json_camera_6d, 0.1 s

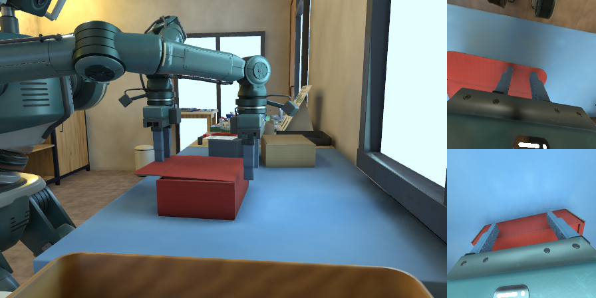R 62 42 757, 1 98 17, -18 17 -97, 100. L -148 14 840, 1 98 19, 19 -19 96, 36. Base. Camera 250, -1 -99 -17
{"right": {"position": [0.062, 0.042, 0.757], "rotation": [0.983, 0.021, -0.182, -0.183, 0.173, -0.968], "gripper": 0.100}, "left": {"position": [-0.148, 0.014, 0.840], "rotation": [-0.982, -0.027, 0.188, 0.190, -0.185, 0.964], "gripper": 0.036}, "base": [0.000, 0.000, 0.000]}

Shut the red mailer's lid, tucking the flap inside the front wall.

{"right": {"position": [0.058, 0.058, 0.761], "rotation": [0.983, 0.018, -0.182, -0.183, 0.175, -0.968], "gripper": 0.100}, "left": {"position": [-0.148, 0.041, 0.845], "rotation": [-0.982, -0.028, 0.187, 0.189, -0.187, 0.964], "gripper": 0.036}, "base": [0.000, 0.000, 0.000]}
